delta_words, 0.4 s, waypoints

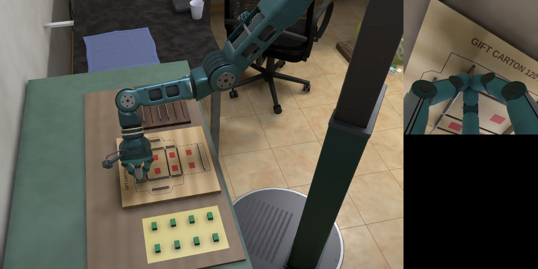R -187 960 776, 0 100 0, -20 0 98, 0, tips 0 -9 153, 6 3 152, -6 3 151. Base. Camera 1016, 0 71 70, 100 0 0

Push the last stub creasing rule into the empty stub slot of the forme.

R down 2 tipaway 0 open 22t500524485i475486480m524486481 B500500500
